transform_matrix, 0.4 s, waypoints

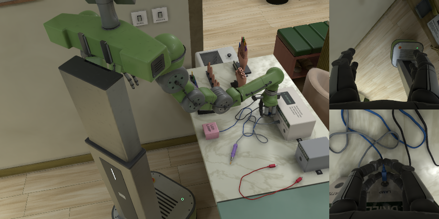R 542 -431 48, -3 4 -100, 72 69 0, 0, tips 18 -8 146, 18 5 147, -18 12 146, -18 -12 146. L 328 361 103, 0 0 -100, 0 -100 0, 126, tips 18 74 147, 18 -74 147, -18 -74 147, -18 74 147. Base. Camera -593 -778 1227, 52 49 -70, 60 -79 -11
right matrix: -0.694 0.720 -0.031 0.542 0.719 0.694 0.035 -0.431 0.047 0.002 -0.999 0.048; gripper: 0.000; thumb: 0.018 -0.008 0.146; index: 0.018 0.005 0.147; middle: -0.018 0.012 0.146; ring: -0.018 -0.012 0.146
left matrix: 1.000 -0.001 -0.002 0.328 -0.001 -1.000 0.000 0.361 -0.002 0.000 -1.000 0.103; gripper: 0.126; thumb: 0.018 0.074 0.147; index: 0.018 -0.074 0.147; middle: -0.018 -0.074 0.147; ring: -0.018 0.074 0.147
base: 0.000 0.000 0.000

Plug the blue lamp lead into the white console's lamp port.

right matrix: -0.693 0.720 -0.027 0.554 0.719 0.694 0.030 -0.442 0.041 0.001 -0.999 0.052; thumb: 0.018 -0.004 0.145; index: 0.018 -0.001 0.144; middle: -0.018 -0.003 0.139; ring: -0.018 0.003 0.140
left matrix: 1.000 -0.001 -0.001 0.328 -0.001 -1.000 0.000 0.362 -0.001 0.000 -1.000 0.102
